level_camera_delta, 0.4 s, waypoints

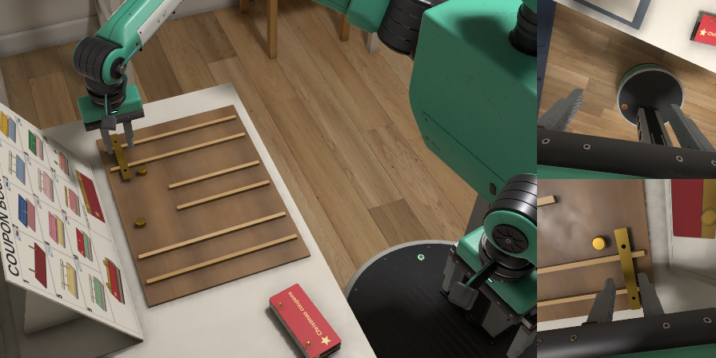R -293 1009 986, 0 100 1, -93 1 -36, 30. L 281 826 493, 0 100 0, -55 0 84, 110. Base. Camera 1059, 0 75 66, 100 0 0

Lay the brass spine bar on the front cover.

R496526500500499500500 L500500500500500500500 B500500500
